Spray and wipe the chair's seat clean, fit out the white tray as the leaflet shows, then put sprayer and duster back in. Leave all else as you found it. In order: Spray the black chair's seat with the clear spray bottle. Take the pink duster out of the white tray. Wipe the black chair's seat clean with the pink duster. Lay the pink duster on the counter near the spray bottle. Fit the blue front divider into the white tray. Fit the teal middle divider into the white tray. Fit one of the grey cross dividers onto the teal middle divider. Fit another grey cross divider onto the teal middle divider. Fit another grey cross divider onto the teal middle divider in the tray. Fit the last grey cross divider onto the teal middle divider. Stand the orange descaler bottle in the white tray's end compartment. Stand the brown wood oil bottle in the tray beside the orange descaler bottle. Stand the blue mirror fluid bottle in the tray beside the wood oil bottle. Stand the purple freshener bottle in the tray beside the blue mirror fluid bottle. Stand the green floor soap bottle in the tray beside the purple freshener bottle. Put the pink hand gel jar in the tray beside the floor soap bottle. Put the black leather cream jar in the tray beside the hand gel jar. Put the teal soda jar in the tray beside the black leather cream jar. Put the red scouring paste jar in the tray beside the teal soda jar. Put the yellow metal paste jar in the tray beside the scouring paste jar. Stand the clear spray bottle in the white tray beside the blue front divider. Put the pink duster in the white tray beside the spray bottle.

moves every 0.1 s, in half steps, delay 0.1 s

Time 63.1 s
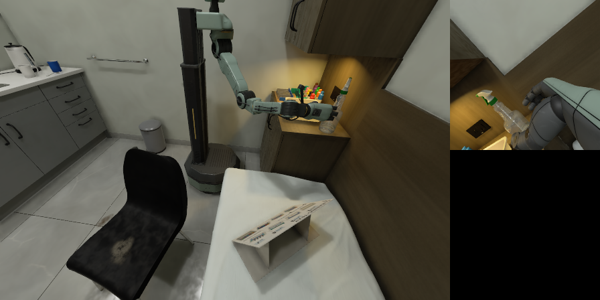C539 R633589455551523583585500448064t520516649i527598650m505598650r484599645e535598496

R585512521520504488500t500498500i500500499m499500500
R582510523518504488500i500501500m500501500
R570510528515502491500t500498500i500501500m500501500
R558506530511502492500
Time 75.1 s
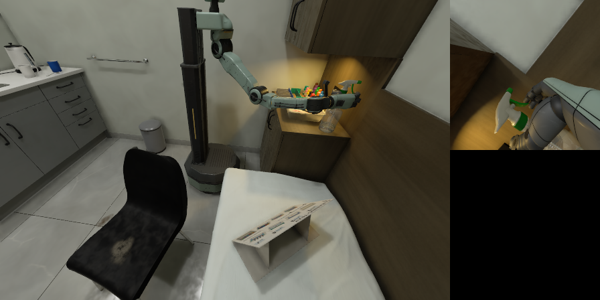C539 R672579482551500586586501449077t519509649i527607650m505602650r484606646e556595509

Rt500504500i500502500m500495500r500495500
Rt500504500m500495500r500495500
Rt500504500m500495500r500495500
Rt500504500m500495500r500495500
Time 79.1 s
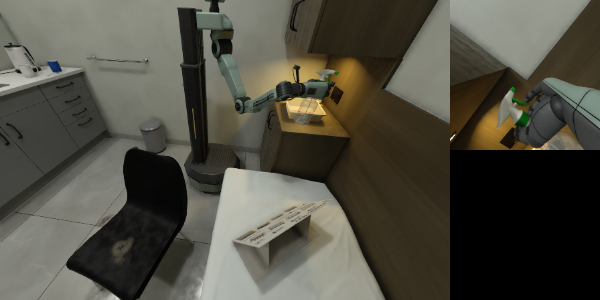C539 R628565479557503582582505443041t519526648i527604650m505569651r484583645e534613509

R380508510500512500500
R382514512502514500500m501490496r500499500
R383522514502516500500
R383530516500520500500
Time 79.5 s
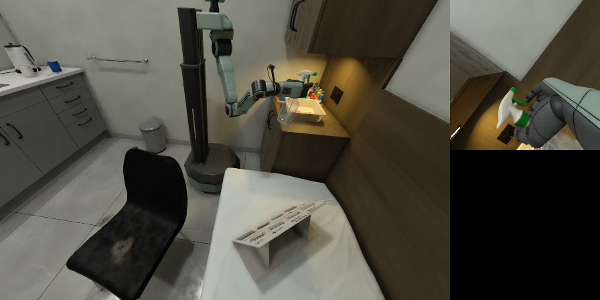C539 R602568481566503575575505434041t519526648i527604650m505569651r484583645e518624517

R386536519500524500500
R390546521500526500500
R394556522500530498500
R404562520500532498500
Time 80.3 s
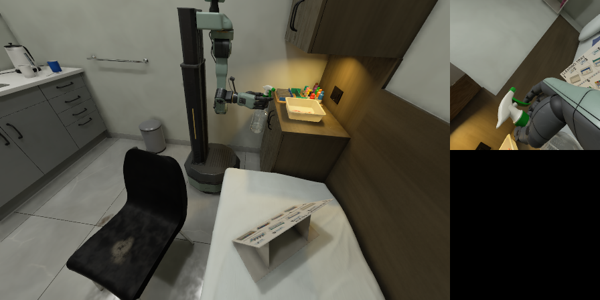C539 R560591487593502536536504407041t519526648i527604650m505569651r484582645e495642562

R440586505498536498500
R443592498498538498500
R448600493498538498500
R451604489498538498500
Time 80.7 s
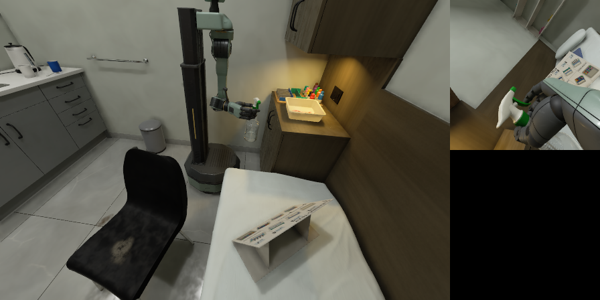C539 R547610487600501510510502400041t519526648i527604650m505569651r484582645e498640590

R459594485500536498500
R469578485500530498500t499513498m501489495r500499500
R482550489500518500500
hold
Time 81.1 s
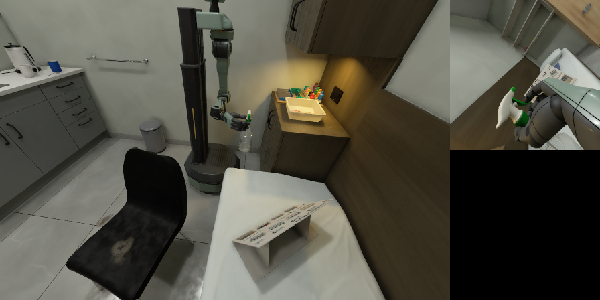C539 R539629483599500486486500401041t519526649i527604650m505569651r484582645e501636605

hold
hold
hold
hold
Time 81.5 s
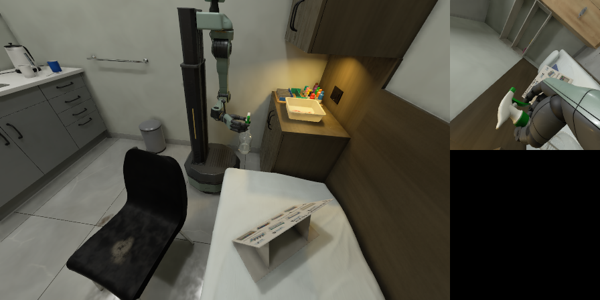C539 R538630482599500484484501401041t519526649i527604650m505569651r484581645e501635606

hold
hold
hold
hold
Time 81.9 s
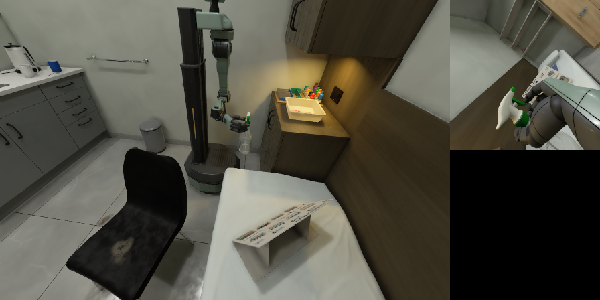C539 R538630482599500484484501401041t519526649i527604650m505569651r484581645e501635606

B499500501
B495500502
B490500505
B484500508
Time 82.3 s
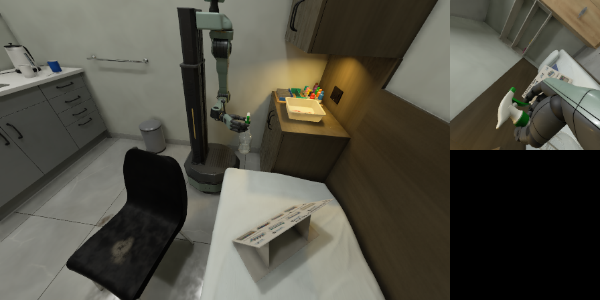C539 R538630483599501485485501401041t519526649i527604650m505569651r484581645e501635606

B478500512
B473500514
B468499517
B463499520
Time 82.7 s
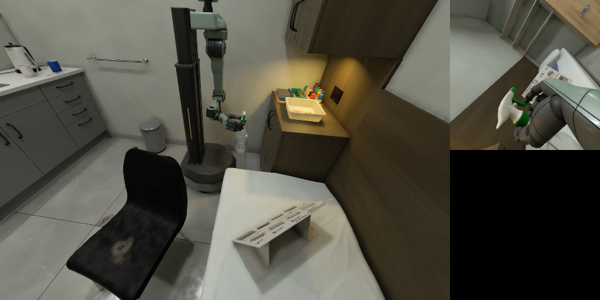C539 R530630486599500488488501401041t519526649i527604650m505569651r484581645e490635608

B459499520
B455499522
B450499525
B446499527
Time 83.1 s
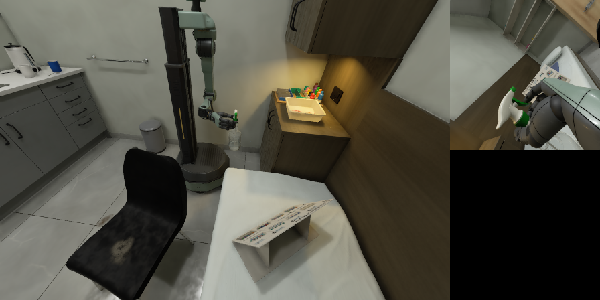C539 R518630492600500495495501400041t519526649i527604650m505569651r484581645e470635610

R498500502 B444499528
B442498530
B439498532
B437498531
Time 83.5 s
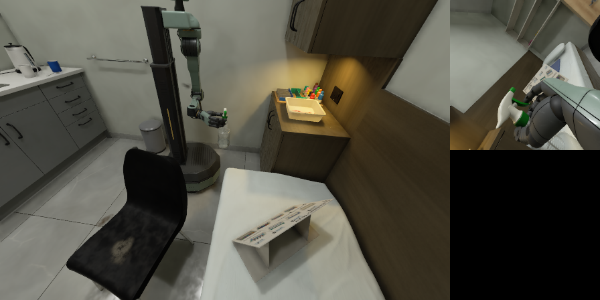C539 R499630498600500504504501400041t519526649i527604650m505569651r484581645e442635611

B436498531
B435498533
Rt501514497i499497500m501489494r500499500 B435498533
B435498532
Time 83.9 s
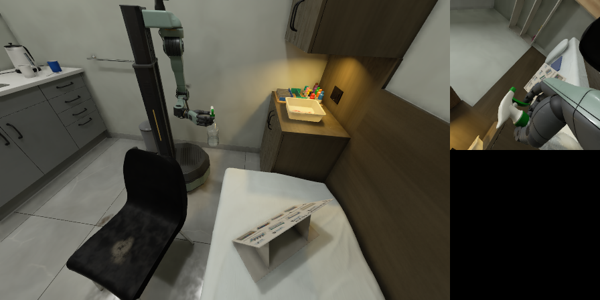C539 R478630502599500514514501401041t519526649i527604650m505569651r484581645e410635610

B436498532
B437498532
B440498530
B442498529
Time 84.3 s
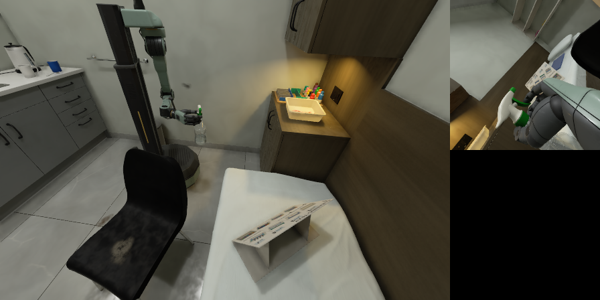C539 R457630505597500524524501403041t520526649i527604650m505568650r484581645e378635605

B444498528
B447498526
R500498498 B451499523
B455499521
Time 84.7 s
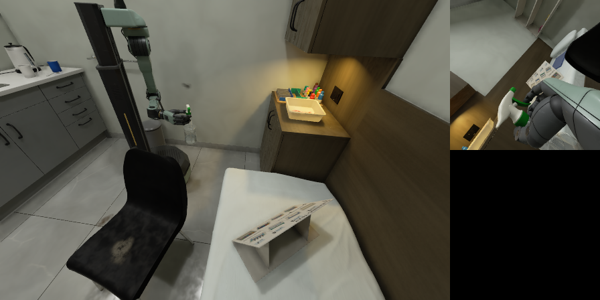C539 R438630505595500533533501405041t520526649i527604650m505568650r484581645e351635597

B460499521
B464499519
B469499515
Rt499513497 B474499512
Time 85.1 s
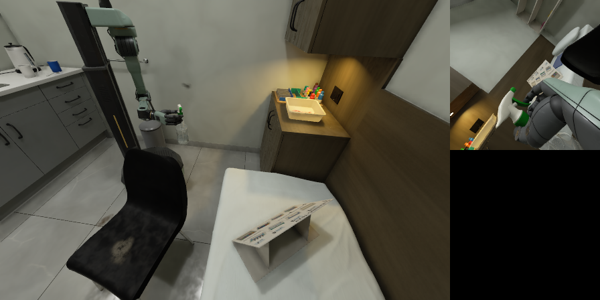C539 R425630504592500538538501408041t520526649i527604650m505568650r484581645e331635591

B479499510
B484499507
B490499504
hold
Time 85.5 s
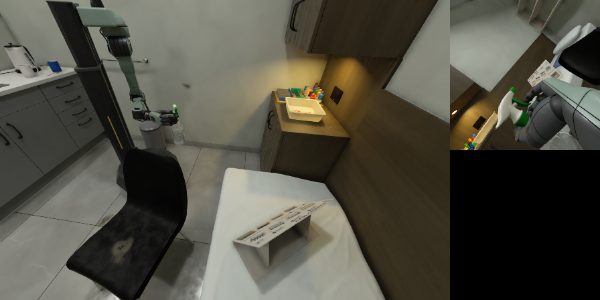C539 R419630503591500541541501409041t519526648i527604650m505568650r484581645e321635586

B496499501
B491499501
B482499499
B474500496
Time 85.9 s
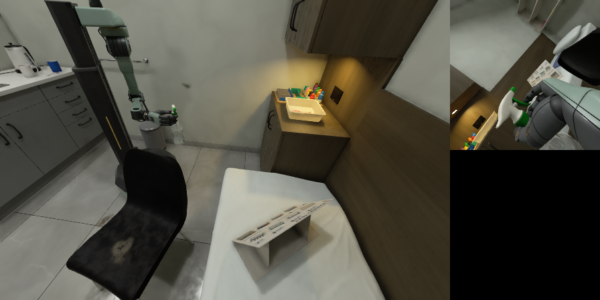C539 R417630502591501541541501409041t519526648i527604650m505568650r484581645e318635585

B467500492
B461500491
B455500491
B450501490
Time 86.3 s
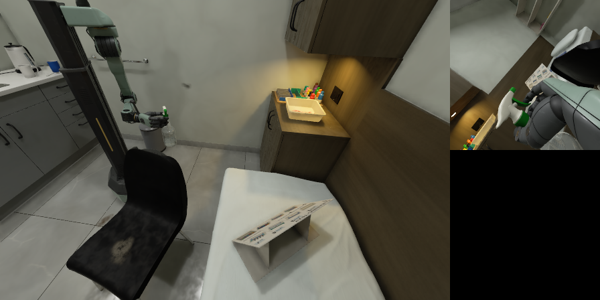C539 R402630494591500540540501409041t519526648i527604650m505568650r484581645e306635579

B446501489
B442501490
Rt498513498 B440501491
B438501491
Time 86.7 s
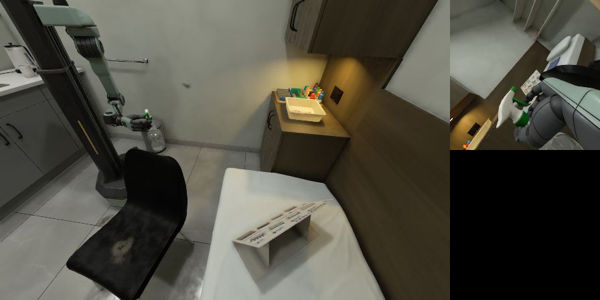C539 R379630481592500538538501408041t519526648i527604650m505568650r484581645e286635568

B438501491
B439501491
B440501492
B442501493
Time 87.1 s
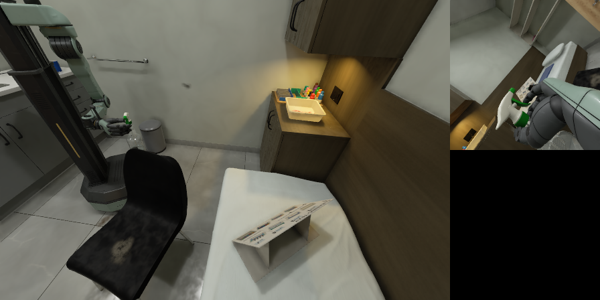C539 R353630467593500536536501407041t518525648i527604650m505568650r484581645e262635557

B446501494
B451501495
B456501496
B462501497
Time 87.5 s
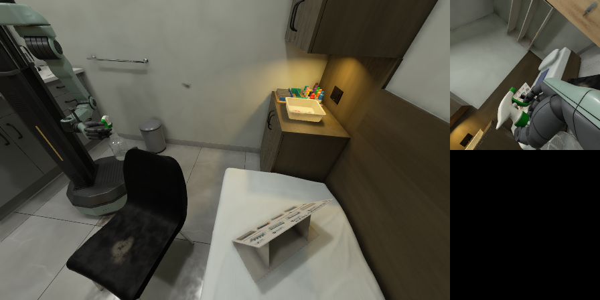C539 R330630456594500534534501406041t518525648i527604650m505568650r484581645e241635547

B468501498
B475501499
B483501500
B491501501
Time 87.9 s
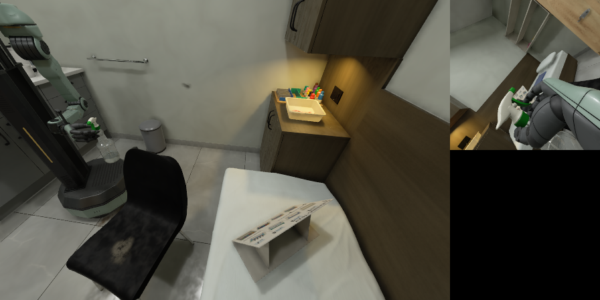C539 R318630450594500533533501406041t518525648i527604650m505568650r484581645e228635542

hold
hold
hold
hold
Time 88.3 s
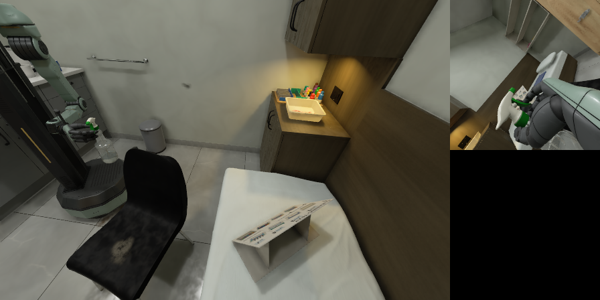C539 R317630450594500533533501406041t518525648i527604650m505568650r484581645e226635541

hold
B500500500
R500500500t500514498m501490496
R500508500e500510500
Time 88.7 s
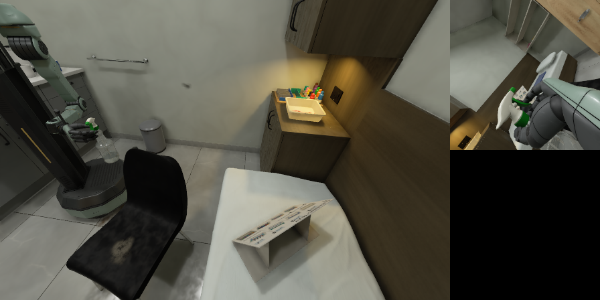C539 R317630450594500533533501406041t518525648i527604650m505568650r484581645e226635541

R500522500e500524500
R500538500e500536500
R500548500e500540500
R500546500e500540500
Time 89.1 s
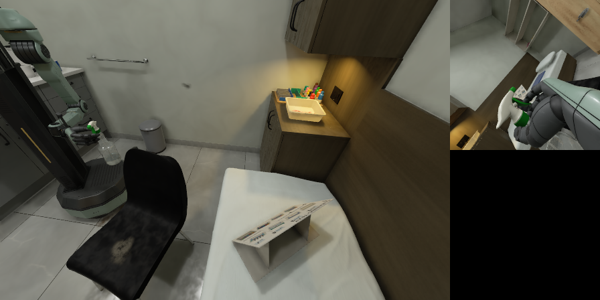C539 R317637450594500533533501406041t519526649i527604650m506569651r484581645e226640541

R500542500e500540500
R500538500e500540500
R500536500e500540500
R500538500e500540500
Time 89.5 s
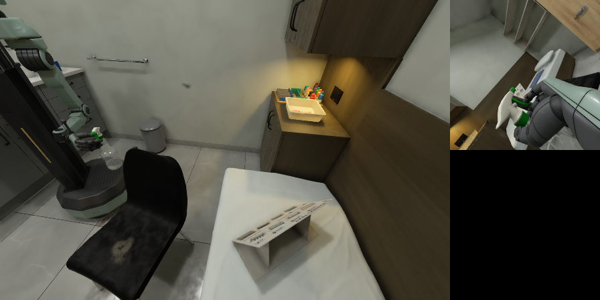C539 R317646450594500533533501406041t519526649i527604650m506569651r484581645e226649541

R498540500e500540500
R498538500e500540500
R500530500e500540500
R500514500e500530500
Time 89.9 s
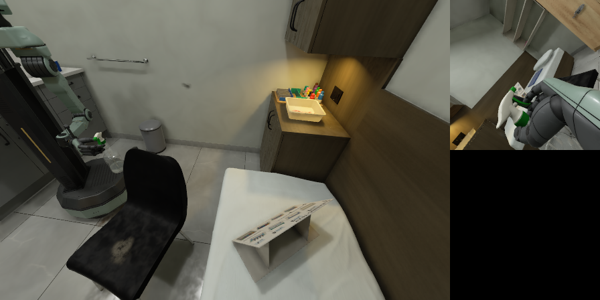C539 R317655450594500533533501406041t519526649i527604650m506569651r484581645e226658541

R500502500
hold
hold
hold
